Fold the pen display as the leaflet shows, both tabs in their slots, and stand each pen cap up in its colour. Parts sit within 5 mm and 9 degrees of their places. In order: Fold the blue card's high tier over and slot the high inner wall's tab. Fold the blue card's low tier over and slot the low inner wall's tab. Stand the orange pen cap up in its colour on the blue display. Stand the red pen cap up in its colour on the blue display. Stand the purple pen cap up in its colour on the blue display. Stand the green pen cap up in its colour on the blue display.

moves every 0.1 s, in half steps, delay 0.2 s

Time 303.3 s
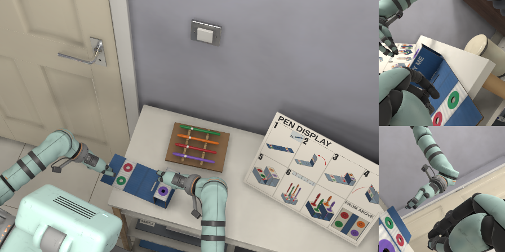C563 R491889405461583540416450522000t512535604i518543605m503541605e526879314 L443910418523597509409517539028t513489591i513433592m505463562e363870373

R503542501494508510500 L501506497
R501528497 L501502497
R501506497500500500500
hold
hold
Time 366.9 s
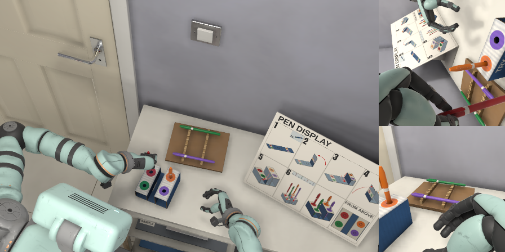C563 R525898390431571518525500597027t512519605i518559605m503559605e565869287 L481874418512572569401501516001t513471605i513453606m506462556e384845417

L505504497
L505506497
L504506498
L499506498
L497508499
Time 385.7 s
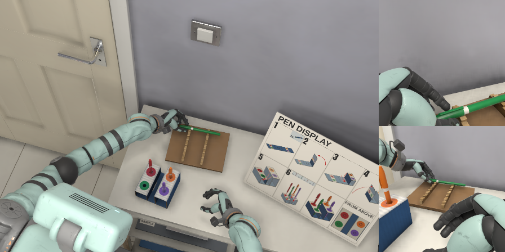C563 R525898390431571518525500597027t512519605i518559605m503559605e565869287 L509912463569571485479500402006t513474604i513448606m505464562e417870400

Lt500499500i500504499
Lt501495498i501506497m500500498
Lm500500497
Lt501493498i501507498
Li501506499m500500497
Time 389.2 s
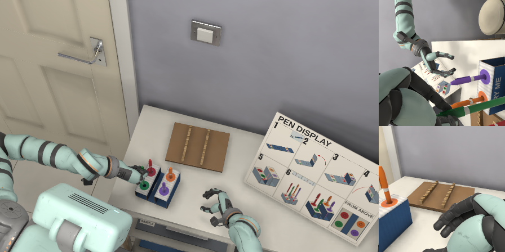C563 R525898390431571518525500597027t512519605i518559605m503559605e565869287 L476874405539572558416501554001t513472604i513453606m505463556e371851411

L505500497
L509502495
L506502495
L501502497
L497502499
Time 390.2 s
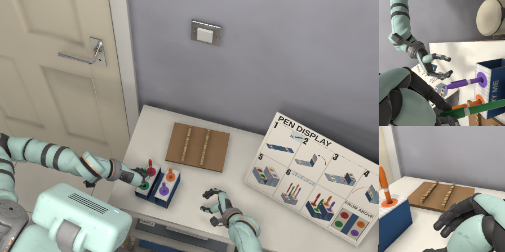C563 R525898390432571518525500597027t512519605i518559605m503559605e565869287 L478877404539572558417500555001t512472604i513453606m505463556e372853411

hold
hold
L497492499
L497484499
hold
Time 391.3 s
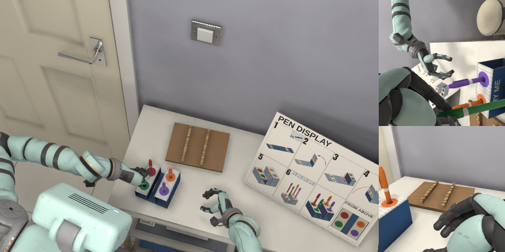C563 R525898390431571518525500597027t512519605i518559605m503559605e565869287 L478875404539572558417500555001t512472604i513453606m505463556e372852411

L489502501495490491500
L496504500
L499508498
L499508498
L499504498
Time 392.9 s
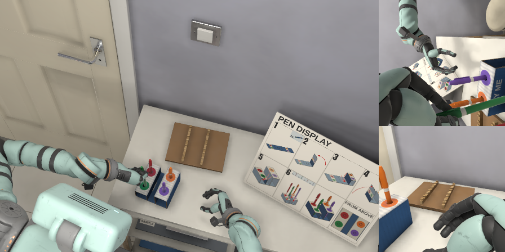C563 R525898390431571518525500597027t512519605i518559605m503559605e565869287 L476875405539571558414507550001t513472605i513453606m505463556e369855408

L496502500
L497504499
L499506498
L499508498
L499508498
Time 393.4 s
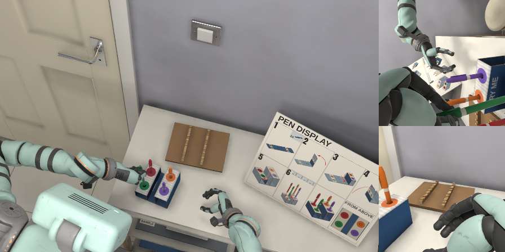C563 R525898390431571518525500597027t512519605i518559605m503559605e565869287 L475877406539571558414507550001t513472605i513453606m505463556e368855408

hold
hold
hold
L503508494503506505500
L508522489506512508500
L505536493505510506500
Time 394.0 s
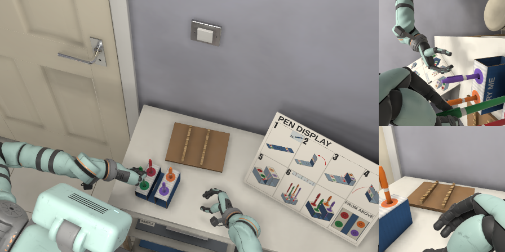C563 R525898390431571518525500597027t512519605i518559605m503559605e565869287 L475878406539571558414507550001t513472605i513453606m505463556e367856407

L501544497
L497532499
L497516499
hold
hold
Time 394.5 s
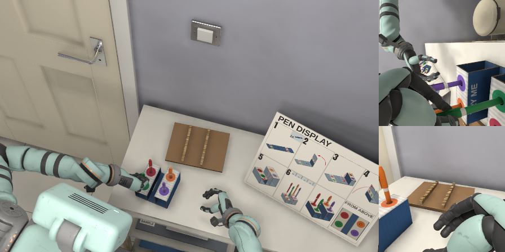C563 R525898390431571518525500597027t512519605i518559605m503559605e565869287 L476888405540571558417502555001t513472605i513453606m505463556e369859406

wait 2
Lt500497499i500503499
Lt501500500i500501500
Lt500501500i500499500
Lt500502500i500498500
L499498498t500502500i500498500
Lt500503500i499497500
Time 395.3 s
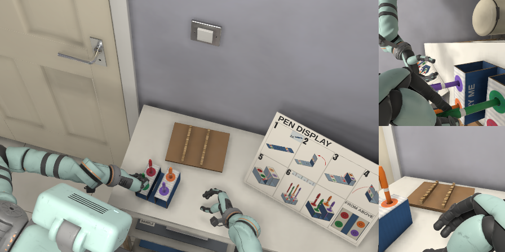C563 R525898390431571518525500597027t512519605i518559605m503559605e565869287 L476889405540571558417502555003t513473605i513452606m505463556e369860406

Lt500507500i499490500m500500502
Lt500505500m500499503
Lt500503500m500499503
Lm500500502
Li500500499m500500502
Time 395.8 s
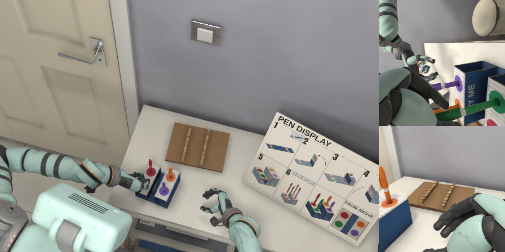C563 R525898390431571518525500597027t512519605i518559605m503559605e565869287 L476889405540571558417502555012t513479605i513445606m505463558e369860406

hold
L492486489m500500502
L480464470
L464452467
L451456480
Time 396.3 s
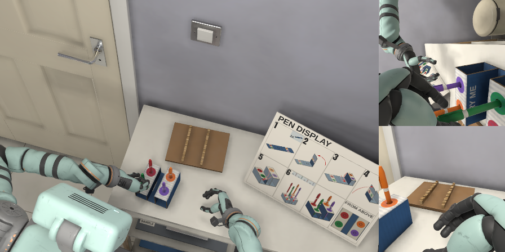C563 R525898390431571518525500597027t512519605i518559605m503559605e565869287 L475887403540571558417502555014t513480605i513443605m505463561e368860406

L442470501
L437484522
L434490533
L433492535
L450494526
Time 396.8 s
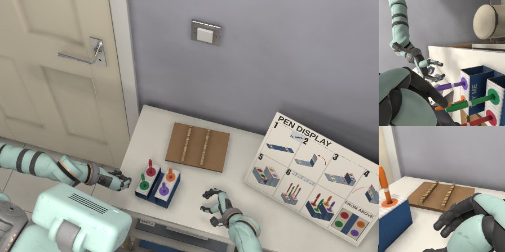C563 R525898390431571518525500597027t512519605i518559605m503559605e565869287 L460879403540571558417502555014t513480605i513443605m505463562e355849404

L477496512500498500500
hold
hold
L501498497
hold
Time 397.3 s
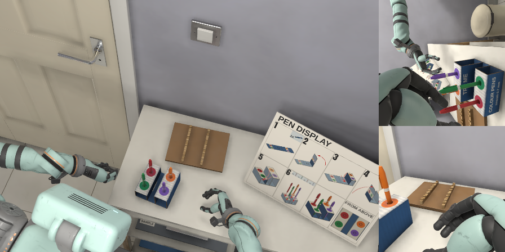C563 R525898390432571518525500597027t512519605i518559605m503559605e565869287 L452878408540571558416502555014t513480605i513443605m505463562e344837399

hold
hold
hold
hold
hold
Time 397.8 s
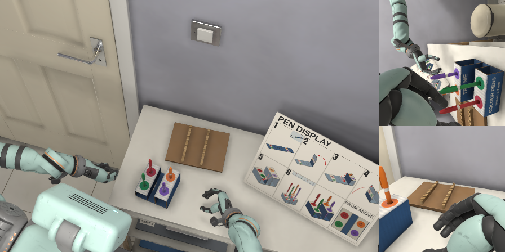C563 R525898390432571518525500597027t512519605i518559605m503559605e565869287 L452878408539571558416502555014t513480605i513443605m505463562e344838399

hold
hold
hold
hold
hold
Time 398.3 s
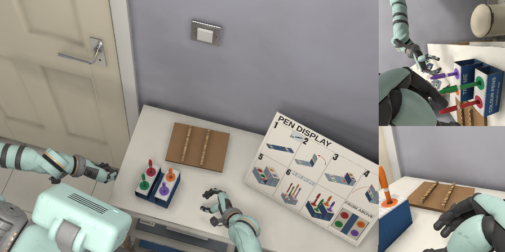C563 R525898390432571518525500597027t512519605i518559605m503559605e565869287 L452878408539571558416502555014t513480605i513443605m505463562e344838399

done
